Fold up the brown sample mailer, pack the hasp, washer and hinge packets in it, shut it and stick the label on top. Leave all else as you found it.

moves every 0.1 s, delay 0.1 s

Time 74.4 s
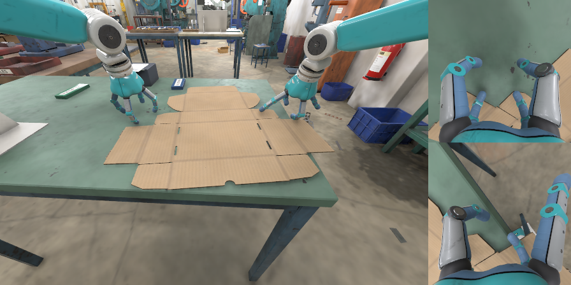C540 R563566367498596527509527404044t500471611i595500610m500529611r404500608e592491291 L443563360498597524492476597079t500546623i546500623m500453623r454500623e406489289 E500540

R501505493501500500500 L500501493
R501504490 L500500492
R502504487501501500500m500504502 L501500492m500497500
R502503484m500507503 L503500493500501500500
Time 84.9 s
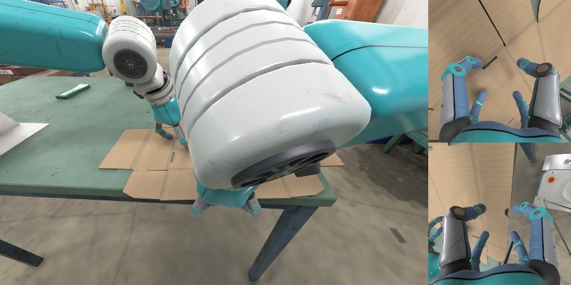C540 R506559288499591541431529434065t500461623i539500623m500539623r461500623e575512285 L484562332523591534477471593078t500546623i546500623m500455623r454500623e406497287 E500540

R500506501
R500507501 Li502500501
R500508501 Lm500483501
R500509502 Lm500483500
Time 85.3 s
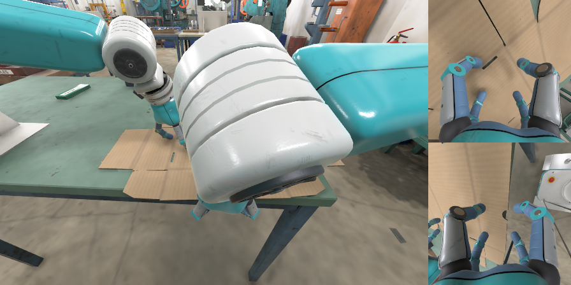C540 R506563288499591541431529434066t500460623i540500623m500539623r460500623e575513284 L484562332523591534477471593078t500546623i546500623m500455623r454500623e406497287 E500540

R500510502
R500511502
R500508502 Lm500482500
hold
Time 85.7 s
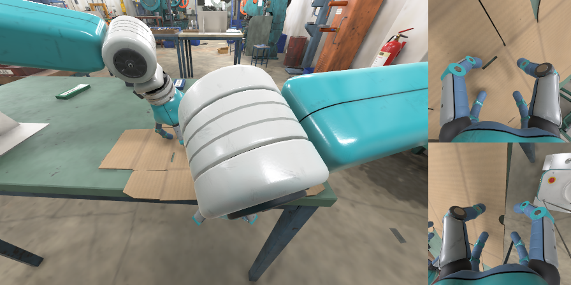C540 R506567288499591541431529434066t500460623i540500623m500539623r460500623e576515283 L484562332523591534477471593078t500546623i546500623m500455623r454500623e406497287 E500540

R500500501
hold
hold
R500500504 Lm500481500
R500500507
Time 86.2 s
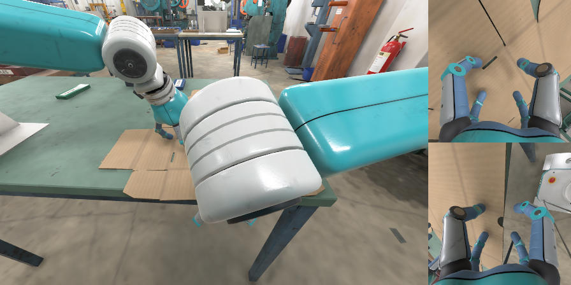C540 R506568289499591541431529434066t500460623i540500623m500539623r460500623e576515283 L484562332523591534477471593078t500546623i546500623m500455623r454500623e406497287 E500540

R500499509
R500499509
R500500508
R500500506 Lm500480500
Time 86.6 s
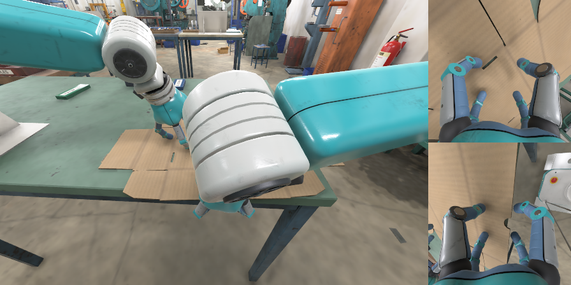C540 R505568292499591541431529434066t500460623i540500623m500539623r460500623e576514284 L484562332523591534477471593078t500546623i546500623m500455623r454500623e406497287 E500540

R500498505
R500495503
R500493502
R500491502
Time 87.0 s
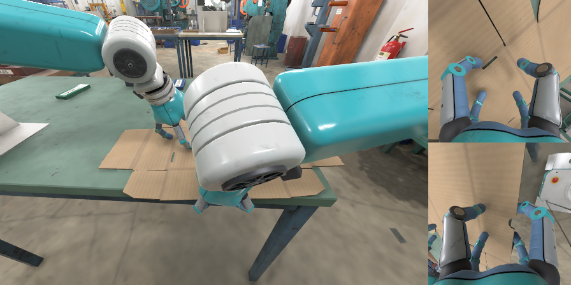C540 R505566293499591541431529434066t500460623i540500623m500540623r460500623e576513284 L484562332523591534477471593078t500546623i546500623m500454623r454500623e406497287 E500540

R500491503 Lm500479499
R500491503
R500492504
R500492505
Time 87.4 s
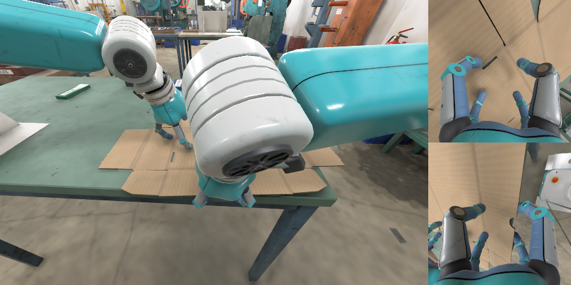C540 R505563293499591541431529434067t500460623i541500623m500541623r460500623e576512285 L484562332523591534476471593078t500546623i546500623m500454623r454500623e406497287 E500540

R500492505i498500500m500498500
R501492506 Lm500478499
R501492507i497500499
R502491507m500497499 Li503500501
